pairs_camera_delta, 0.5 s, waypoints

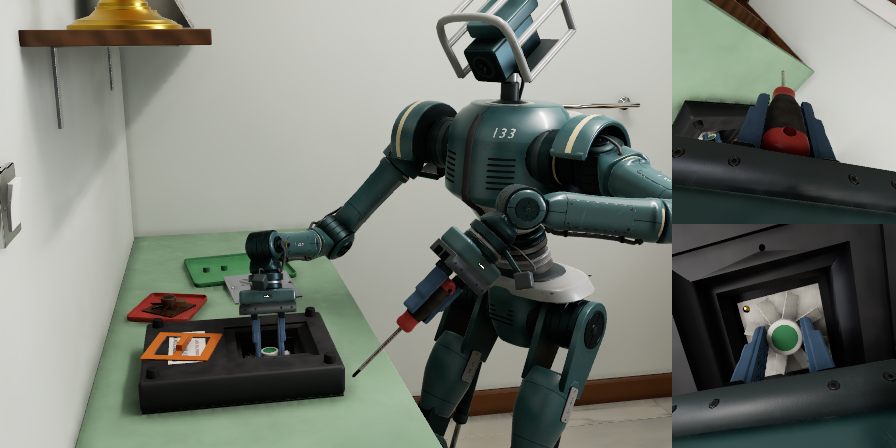R -131 251 1512, 6 99 -13, -98 4 -18, 34. L 124 124 1118, -70 72 6, -55 -47 -69, 31. Base. Camera 659, -1 -97 -25

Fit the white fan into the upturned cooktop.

R: position x=+0 y=+2 z=+0 rotation rx=+0.0 ry=-0.1 rz=+0.5 grip=+12 | L: position x=+1 y=+0 z=+0 rotation rx=+0.0 ry=+0.0 rz=+0.1 grip=-31
